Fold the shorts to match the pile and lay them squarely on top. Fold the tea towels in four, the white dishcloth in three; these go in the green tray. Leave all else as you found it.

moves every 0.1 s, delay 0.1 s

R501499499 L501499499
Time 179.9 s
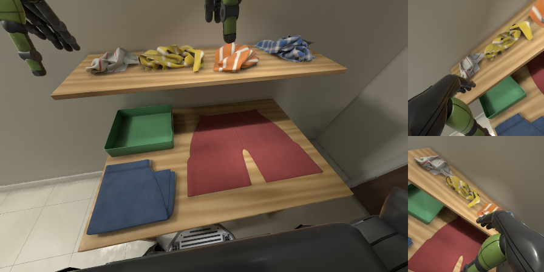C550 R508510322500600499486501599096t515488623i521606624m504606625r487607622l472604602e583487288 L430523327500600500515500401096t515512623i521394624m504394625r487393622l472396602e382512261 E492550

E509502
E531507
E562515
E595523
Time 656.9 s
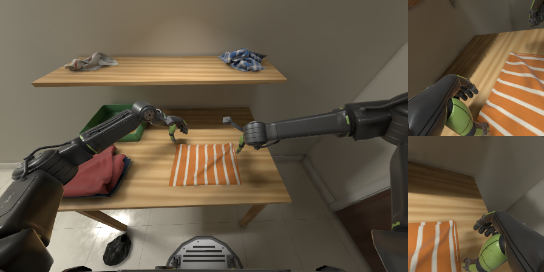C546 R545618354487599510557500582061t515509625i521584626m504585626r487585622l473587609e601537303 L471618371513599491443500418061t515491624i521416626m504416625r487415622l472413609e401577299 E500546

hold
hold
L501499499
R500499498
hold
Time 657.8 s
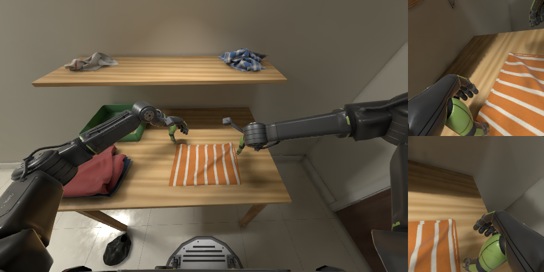C546 R545618354487599509557500582061t515509625i521584626m504585626r487585622l473587609e601537303 L472619371513599491443500418061t515491624i521416626m504416625r487415622l472413609e401577299 E500546

hold
B504501500
B514503501
B525505501
B530506501
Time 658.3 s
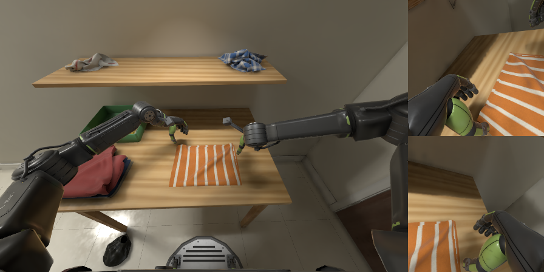C545 R545618355487599510557499582061t515509625i521584626m504585626r487585622l473587609e600537307 L471618372513599491443500418061t515491624i521416626m504416625r487415622l472413609e400577304 E500546

B526506501
B515504501
hold
hold
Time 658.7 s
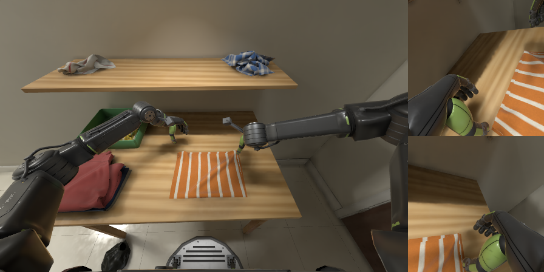C546 R546619352487599508557500582061t515509625i521584626m504585626r487585622l473587609e602537300 L472620370513599490443499418061t515491624i521416626m504416625r487415622l472413609e401576296 E500546

hold
hold
hold
hold
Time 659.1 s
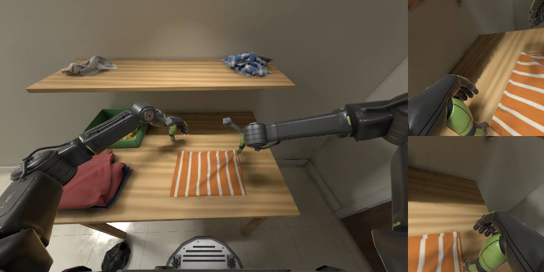C546 R545618354487599509557500582061t515509625i521584626m504585626r487585622l473587609e601537304 L471618372513599491443500418061t515491624i521416626m504416625r487415622l472413609e401577300 E500546

hold
hold
hold
R493499488500503500500 L506499496500503500500
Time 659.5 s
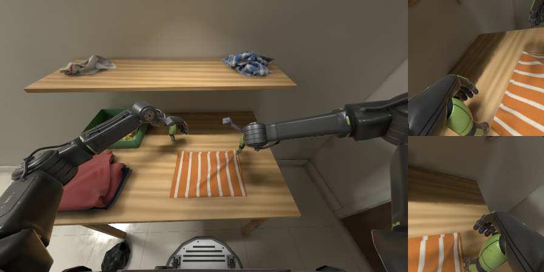C546 R545618354487599509557500582061t515509625i521584626m504585626r487585622l473587609e601537303 L472619371513599491443500418061t515491624i521416626m504416625r487415622l472413609e401577299 E500546

R485500478500507500500 L512500495500507500500
R482501474500508500500 L514500494500508500500
R482501473500508500500 L513500494500508500500
R482502473500509500500 L514501493500509500500
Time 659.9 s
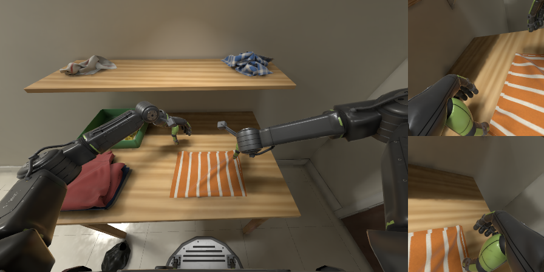C546 R539619345488599511565500576061t515509625i521584626m504585626r487585622l473587609e595538307 L476619369512599489435500424061t515491624i521416626m504416625r487415622l472413609e404577301 E500546

R482503473500509500500 L515502493500509500500
R482503474500509500500 L515503494500509500500
R481504474499510500500 L516503493500510500500
R480505475499511500500 L515504493501511500500
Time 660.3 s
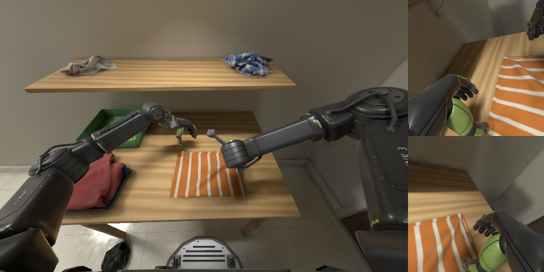C546 R531620334490599512575500566061t515509625i521584626m504585626r487585622l473587609e584542313 L483620367510599488425499434061t515491624i521416626m504416625r487415622l472413609e408579303 E500546

R481506475500511500500e468511511 L516505493501511500500
R482507477500511500500e465506509 L515506494500511500500
R482508479500511500500e466501508 L516507494500512500500
R482509482500512500500e468507506 L516508495500511500500
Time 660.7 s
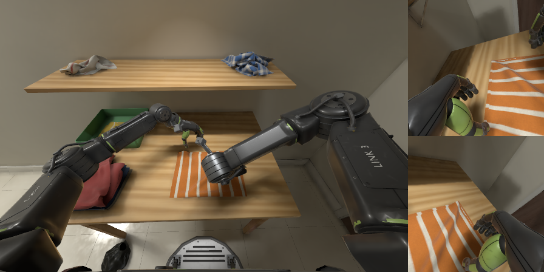C546 R523623323492599514585500552061t515509625i521584626m504585626r487585622l473587609e568545318 L490623364508599486415500448061t515491624i521416626m504416625r487415622l472413609e414580306 E500546

R484509485500512500500 L515508496500511499500
R485509488499511500500 L514509495500511499500
R486509490499511500500 L514509496501511500500
R487510493500511500500 L513510497501511500500
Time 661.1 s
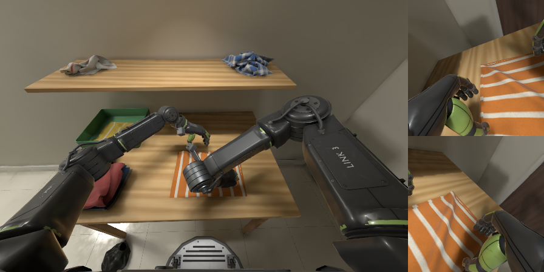C546 R516628318495599515593500536061t515509625i521584626m504585626r487585622l473587609e558552319 L496628363506599485407500464061t515491624i521416626m504416625r487415622l472413609e421582308 E500546

R488510496500510501500e484507500 L511510497500510500500
R490512498500510501500e484507499 L510511497500510500500
R491514500500511500500 L510513497501511500500
R492517500500511500500 L509516498501511500500
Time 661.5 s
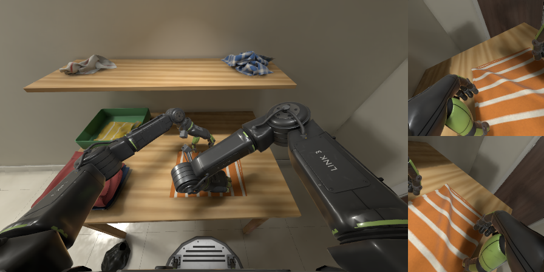C546 R510633316497599515598500520061t515509625i521584626m504585626r487585622l473587609e550556318 L501633362504599485402500479061t515491624i521416626m504416625r487415622l472413609e429584309 E500546

R493519500500510501500e494524497 L508519498500511500500
R493519501501510501500e497532495 L508519498500510500500
R495518501501509500500e498531494 L507518498501509501500
R497511500500505500500 L504510499
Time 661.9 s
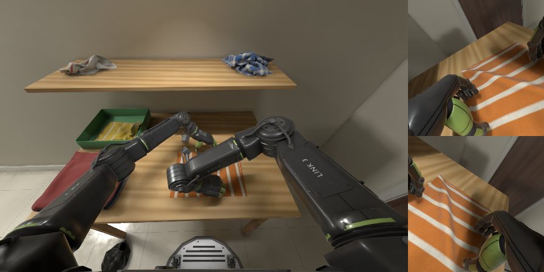C546 R507642317500599516600500504061t515509625i521584626m504585626r487585622l473587609e548568316 L504642361501599484400500496061t515491624i521416626m504416625r487415622l472413609e438586310 E500546

L501502499500501500500
R500499499
hold
L500499499
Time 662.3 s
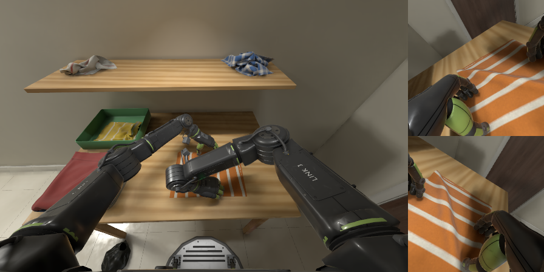C546 R507644317500599516600500501061t515509625i521584626m504585626r487585622l473587609e548569316 L505644361500599484400500499061t515491624i521416626m504416625r487415622l472413609e439586310 E500546

hold
L500499500
R501499500 L499499500
L500499500
hold
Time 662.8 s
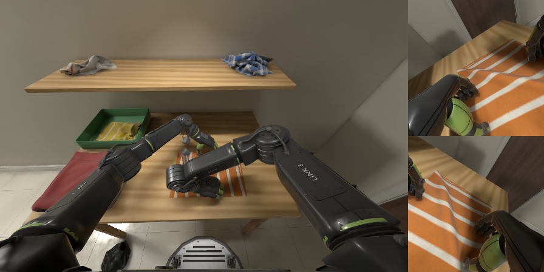C546 R507644317500599516600500501061t515509625i521584626m504585626r487585622l473587609e548569316 L504644361500599484400500498061t515491624i521416626m504416625r487415622l472413609e439586310 E500546

hold
R500499499
R499499499
R498499499e501505499
R497500500e502509498 L501500499
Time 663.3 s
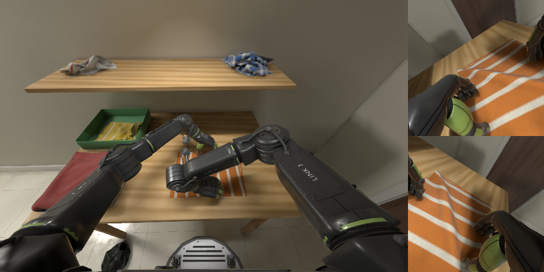C546 R506644317500599516600500501061t515509625i521584626m504585626r487585622l473587609e548570316 L505644361500599484400500498061t515491624i521416626m504416625r487415622l472413609e439586310 E500546

R497501500e500510497
R498500500e500506498 L502500499
hold
R500499499
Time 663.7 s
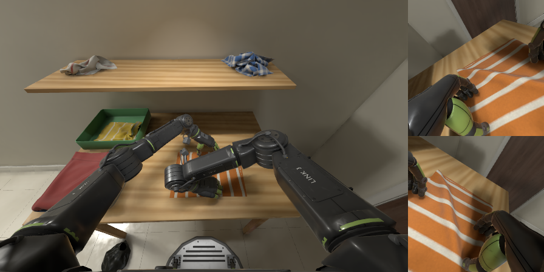C546 R505645318500599516600500501061t515509625i521584626m504585626r487585622l473587609e548573315 L505645362500599484400500498061t515491624i521416626m504416625r487415622l472413609e440586310 E500546

hold
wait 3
L500498498
hold
hold
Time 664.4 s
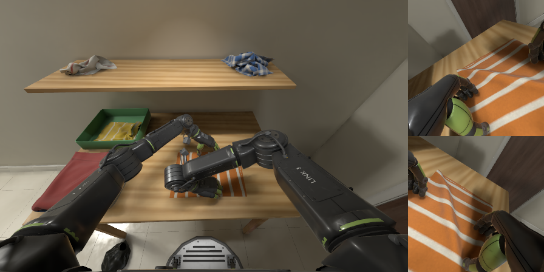C546 R505644318500599516600500501061t515509625i521584626m504585626r487585622l473587609e548573315 L505644361500599484400500498061t515491624i521416626m504416625r487415622l472413609e440586310 E500546

hold
L500500499
R500501499 L500501498
R500502500 L501502498
R500502500 L500503498
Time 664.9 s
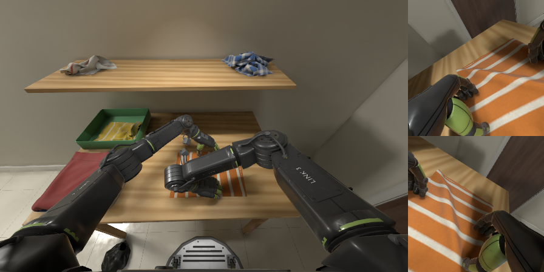C546 R505645318500599516600500501061t515509625i521584626m504585626r487585622l473587609e548573315 L505645361500599484400500498061t515491624i521416626m504416625r487415622l472413609e440586310 E500546

R501502499 L500503498
R501502499 L500503498
R500502500 L500503498
R500502500 L500504498
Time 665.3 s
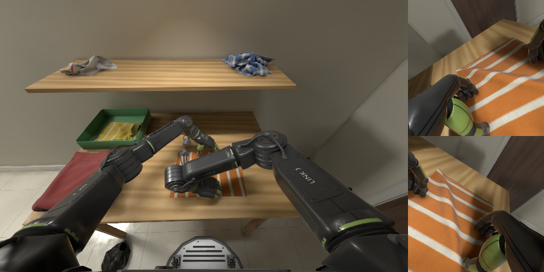C546 R505646318500599516600499501061t515509625i521584626m504585625r487585622l473587609e547574315 L505646361501599485400501498061t515491624i521416626m504416625r487415622l472413609e440587310 E500546

Lt500499500m500499501
hold
hold
R500503500m500499501 L500503498
Lr500499499
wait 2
Rt500504500i500496500m500495501r500495500l500495500 Lt500495500i500504500m500504501r500505500l500505500
R500502499
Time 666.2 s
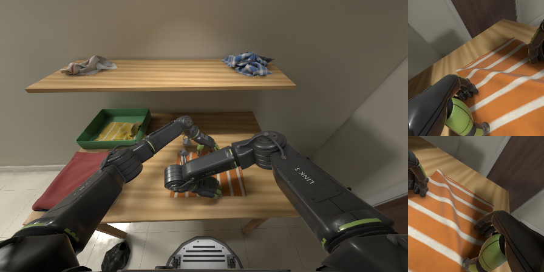C546 R505646318501599516600499501060t515509625i521584626m504585625r487585622l473587609e547574315 L505646362501599485400501498061t515491624i521416626m504416625r487415621l472413609e440587310 E500546

Rt500504500i500495500r500495500l500495500 Lt500495500i500504500m500505501r500505501l500505500
Rt500504500i500495500m500495500r500495500l500496500 L499504498t500495500i500505500m500505500r500505501l500505500
Rt500504500i500495500m500495500r500495500l500495500 Li500505500m500505500r500505500l500505500
Rt500504500i500495500r500495500l500495500 Lt500496500i500505500m500505500r500505500l500505500
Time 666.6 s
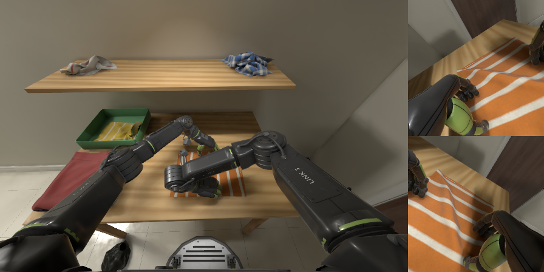C546 R505646318501599516600499501051t515514625i521578626m504581625r487578622l473580609e547574315 L505646362502599485400501498051t515486624i521422626m504420625r487421622l472421609e440587310 E500546

Rt500504500i500494500m500496501r500495500l500495500 Lt499496500i500506500m500505501r500505500l500505500
Rt500504500i500494500m500496501r500495500l500495500 Lt500495500i500506500r500505500l500505500
Rt500505500i500494500m500496501r500495500l500495500 Li500506500m500504501r500505500l500505500
Rt500505500i500494500m500500501r500495500l500495500 Lt500495500i500506500m500505500r500505500l500505500
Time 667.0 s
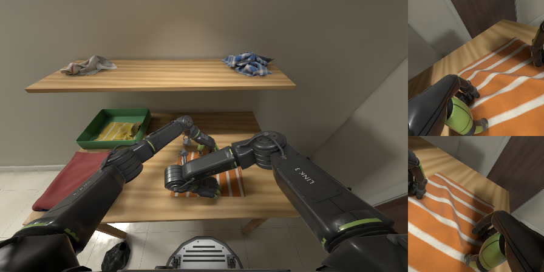C546 R505646318501599516600499501041t515518625i521571626m504578625r487572622l473573609e547574315 L505646362501599485400501498042t515483625i521429626m504424625r487427622l472427609e440587310 E500546

Rt499505500i500494500r500495500l500495500 L498503498t500495500i500506500m500505500r500505500l500505500
Rt499505500i500494500r500495500l500495500 Lt500495500i500506500m500505500r500505500l500505500
Rt500506500i500494500r500495500l500495500 L499504498t500495500i500506500m500504501r500505500l500505500
Rt500506500i500494500r500495500l500495500 Lt499494500i500506500m500504501r500505500l501505500
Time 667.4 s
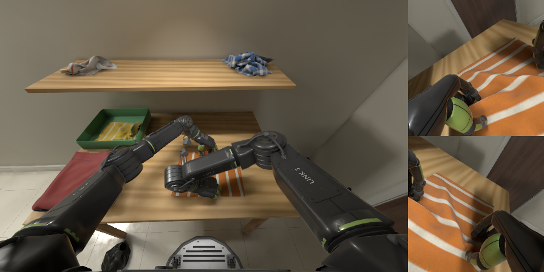C546 R505646318501599516600499501032t515524625i521564626m504578625r487565622l472567609e547574315 L505646362501599485400501498031t516478625i521436626m504429625r487433622l472433609e440587310 E500546

Rt500506499i500494499m500501500r500495500l500495500 Lt499494500i500506500m500504501r500505500l501505500
Rt500506499i500493499r500495500l500495500 Lt499494499i500507499m500505500r500505500l500505500
Rt500505500i500494500r500495500l500495500 Lt500494499i500507499m500505500r500505500l500505500
Rr500495500l500495500 Lt500494500i500506500r500505500l500505500
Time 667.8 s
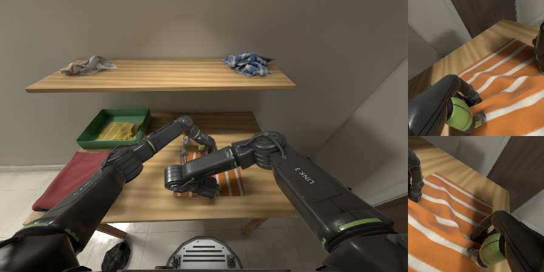C546 R505646318501599516600499501021t515531624i521556625m504579624r487560622l472561609e547574315 L505646362501599485400501499018t515472624i521444625m504435625r487439622l472440609e440587310 E500546

Rt500503500i500495500r500494500l500495500 L498503498i500504500m500504501r500505500l500505500
Rt500505500i500494499r500494500l500495500 Lt500496500i500505500m500503501r500505500l500505500
Rt500505500i500494499r500494500l500494500 Lt500494500i500506499m500504501r500505500l500505500
Rt500505500r500494499l500494500 L499504498t500493500m500504501r500505500l500505500
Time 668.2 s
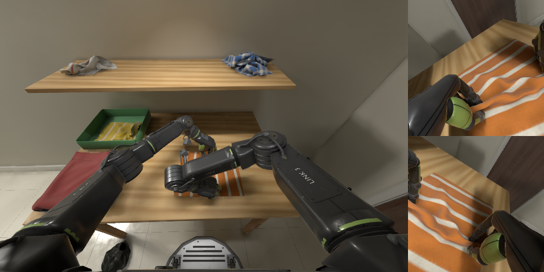C546 R505646318501599516600499501015t515534625i522551626m504578624r487554622l472555609e547574315 L505645361501599485400501499009t515468625i521448626m504439625r487445622l472446609e440587310 E500546

Rt500507499i499496499r500493499 Lm500504500r500505500l500504500
Rt500508499l501497500 Lt500497499i500502499m500505500r500506500
R501503500t500510497i499495498m500499500r501508500l500508500 L498504499m500506500
Rt502520493i499489496m500495500l500510500
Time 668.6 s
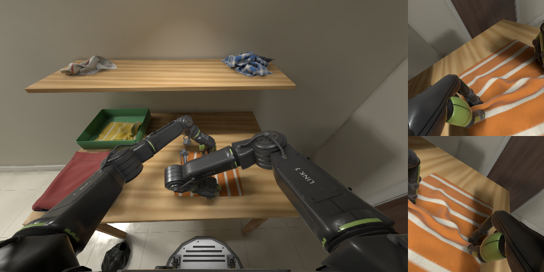C546 R505646318500599516600500501014t515535626i521550626m504578624r487548622l472549610e547574315 L506645362501599485400501498007t515468626i521450625m504443626r487451622l472450609e440587311 E500546

R501502499t503530487i498484493m500492499r501507500l500508500 Lm500505500
Rt503532485i497483492m500492499r500502500 Lm500505500
Lt501489497i500504498m500501499
Rt504531486 Lt502478493i499510496m500503498
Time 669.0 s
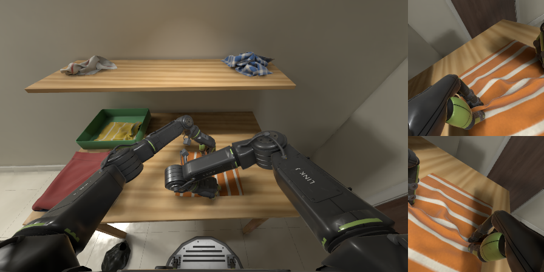C546 R505646318500599516600500501007t515538625i522550626m504570624r488557622l472559610e547574315 L506645362501599485400501499004t515469625i521452625m505449626r487453622l472451609e440587311 E500546

R500502499i496481491r500499500l500499500 L498503498t503468488i498515493m500505496
Rm500499500 Lt504467486i497516492m500507496
R501502499t505528487 L499503498i497516492m500506497
hold
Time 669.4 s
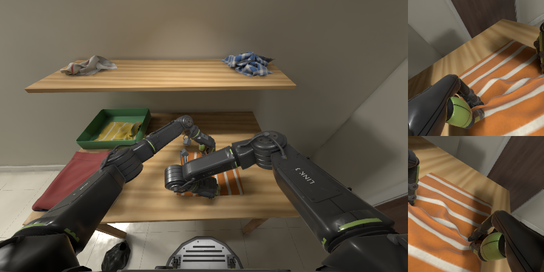C546 R505646318500599516600500501004t513541624i523552626m504569623r488557622l472558610e548574315 L505645362501599485400500498001t515466625i522451625m504449624r487453622l472451609e440587310 E500546

Rr500499500 L500504498
hold
R501503500
Rr500499500 L500503498
R501502499
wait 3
L500504498
hold
L500503498
R500503499
hold
R501502499
hold
L500504498
hold
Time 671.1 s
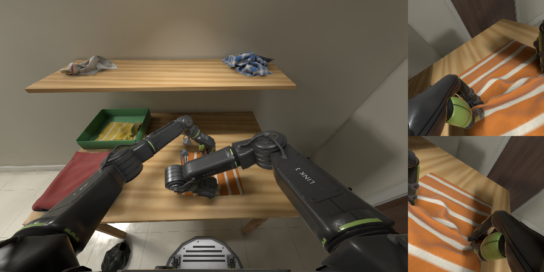C546 R505646318500599516600500501003t513542624i523552626m504569623r488556622l472558610e548574315 L505645362501599485400500498001t515465625i522450625m504449624r487453622l472451609e440587310 E500546

R501503499 L500503498
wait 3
R501502499
hold
L500504498
hold
L500503498
hold
hold
R500496499e503504499 L500497497
R500489498e504502500 L499490497
R501485497m500499500r500499500l500499500 L499485497
R501483497500499500500t508523489 L500483497
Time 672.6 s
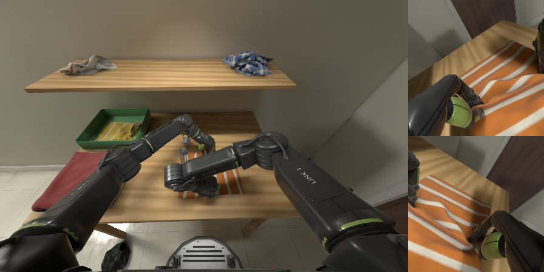C546 R505643318500599516600500501000t510547622i523552626m504569624r488556622l472558610e548574315 L505643361500599484400500498001t515465624i522450625m504449624r487453622l472451609e439586310 E500546

R500483497e501486504 L499483498500499500500
R500484497500499500500r500499500e500484504 L498484498
R500485498e500483504 L498484498
R500484498500499500500 L498484498
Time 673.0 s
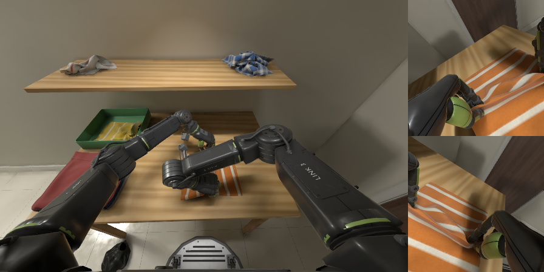C546 R505635317499599516600500503000t509548621i523552626m504569624r488555622l472557610e549567317 L504635360501599485400500497001t515465624i522450625m504449624r487453622l472451609e434584311 E500546

R501484497500497499500 L497484497500497499500
R501483497501495498500 L496482497500495498500
R500483498501494497500e496484502 L494482496500494498500
R500482498500494496500e495480502 L493482496500494497500
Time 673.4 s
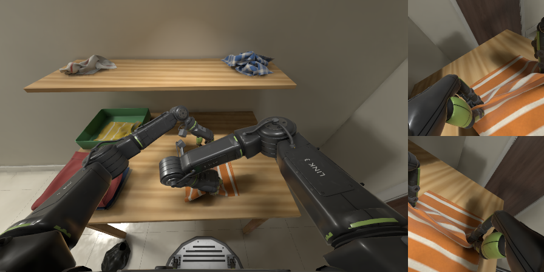C546 R505628317501599517600498509000t509549621i523552626m504569624r488554622l472557610e548561318 L502628359504599485400502491001t515465624i522450625m504449624r487453622l472451609e428583310 E500546

R500482498500494496500e493480501 L491483496500494497500
R500482498501494497500e495479501 L490482496500494497500
R501483497501494497500e494479501 L490482496501494497500
R501482498501493497500e494480499 L489482496501493497500
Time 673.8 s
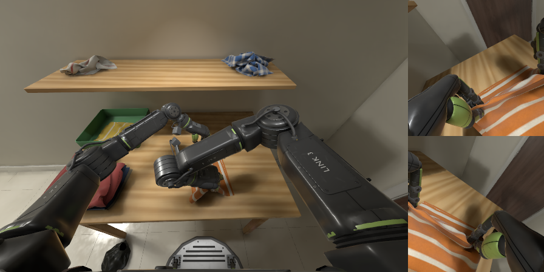C546 R505620316504598518598492519000t509550621i523551626m505570624r488554622l472557610e545552318 L498620358510599487402507482001t515465624i522450626m504449624r487453622l472451609e419582307 E500546

R501483498500493497500e496482499 L488483496500493496500
R501484498500493496500e496482499 L487483497500493496500
R501486498501493496500e494484498 L487486498501493497500
R500487499502492496500e492483497 L487486499502492496500
